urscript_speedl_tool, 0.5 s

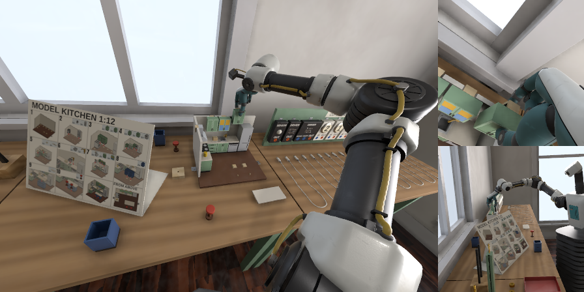R 126 268 631, 1 100 0, -22 0 98, 21, tips 15 22 124, 16 71 125, 6 45 63, -10 42 56, -22 42 51. Base. Head -45 30. Camera 503, 8 61 79, 99 -13 0

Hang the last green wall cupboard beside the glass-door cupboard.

speedl(in_tool([0.003, 0.002, 0.012, -0.01, 0.00, 0.00]), a=5)
rq_move(240)
set_thumb([0.000, 0.000, 0.000])
set_index([0.000, 0.000, 0.000])
set_middle([0.000, 0.000, 0.000])
set_ring([0.000, 0.000, 0.000])
set_little([0.000, 0.000, 0.000])
set_base([0.000, 0.000, 0.000])
set_head([0.00, 0.00])
